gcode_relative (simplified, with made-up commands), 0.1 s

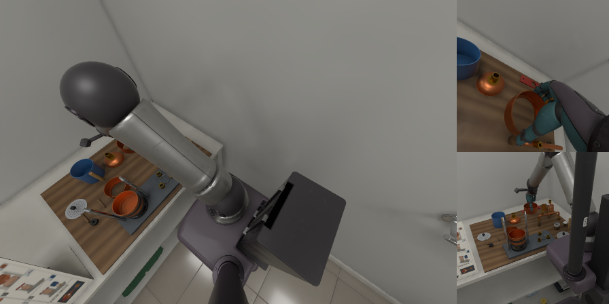R 630 30 924, 0 -4 -100, 97 -22 0, 94, tips 16 -10 124, 21 99 125, 4 99 125, -13 94 122, -27 89 109. Base. Camera -17 99 1547, 30 -42 -86, -81 -58 0

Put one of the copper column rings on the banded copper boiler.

G91 G1 X-14.0 Y12.5 Z15.2 A0.2 B0.1 C0.8 S78.7
